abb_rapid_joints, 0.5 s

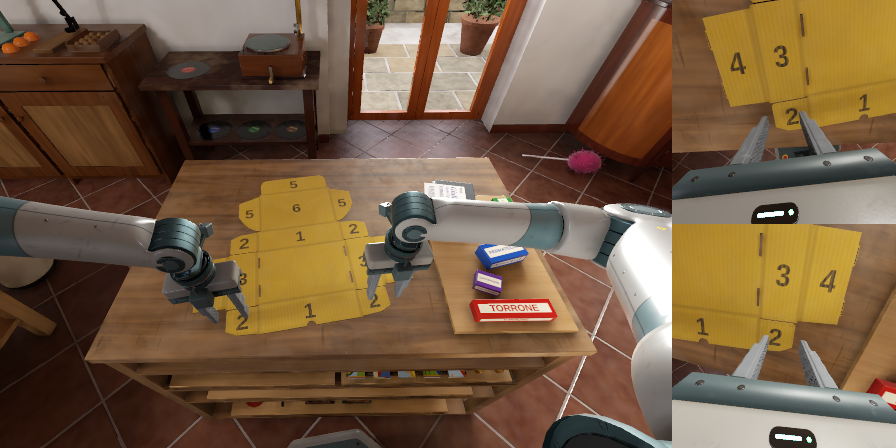R joints 58 44 -81 123 64 -87 77, 462 -177 42, 0 7 -100, 0 -100 -7, 56. L joints 89 40 -121 124 70 -60 88, 461 178 42, 0 -8 -100, 1 -100 8, 56. Torso joints 764. Base. Head -9 49. Camera 133 -12 686, 65 -10 -75, -15 -99 0
T_ROB_R: MoveAbsJ [58.2,44.4,-80.8,123.3,64.4,-86.9,76.8], vmax, fine, tool0;
T_ROB_R: g_MoveTo 56.2;
T_ROB_L: MoveAbsJ [88.9,40.5,-120.9,123.7,70.0,-60.2,88.5], vmax, fine, tool0;
T_ROB_L: g_MoveTo 56.2;
Set_torso [763.7];
Set_base [0.0,0.0,0.0];
Set_head [-8.6,48.7];

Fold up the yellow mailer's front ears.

T_ROB_R: MoveAbsJ [56.1,42.4,-82.0,118.7,62.3,-84.6,73.5], vmax, fine, tool0;
T_ROB_L: MoveAbsJ [85.0,38.9,-121.1,120.4,67.8,-59.0,89.2], vmax, fine, tool0;
Set_base [-0.1,0.0,0.0];
Set_head [-8.7,48.7];
